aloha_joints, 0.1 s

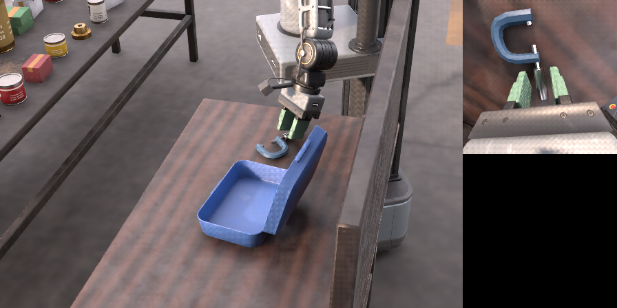R joints -77 36 110 -41 27 93, 218 443 24, 34 13 -93, 34 -94 -1, 34. Torso joints 366. Camera 568 1727 923, -13 -80 -59, -98 19 -4
[-1.349, 0.634, 1.926, -0.721, 0.476, 1.629, 0.36, 0.366]

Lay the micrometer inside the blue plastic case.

[-1.349, 0.639, 1.926, -0.727, 0.471, 1.636, 0.30, 0.366]
